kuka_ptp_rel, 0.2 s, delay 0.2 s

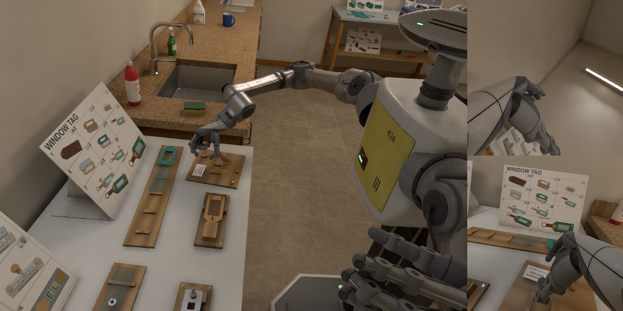R joints 26 73 -33 111 -124 46 -114, 580 -282 67, 10 45 -89, 98 -21 1, 22, tips 15 23 122, 17 77 124, 7 47 81, -11 43 71. L joints 1 40 79 140 -97 69 -106, 341 426 492, 80 -60 3, -55 -75 -37, 104, tips 9 10 133, 25 -112 135, 7 -113 135, -11 -113 131. Torso joints 738. Base. Camera 508 642 765, -3 -80 -59, -100 -1 6

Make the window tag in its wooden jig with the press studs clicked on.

R: PTP_REL {A1 -0.07, A2 -0.09, A3 -0.09, A4 -0.24, A5 -0.02, A6 -0.22, A7 -0.18}
R: GRIP(22.4)
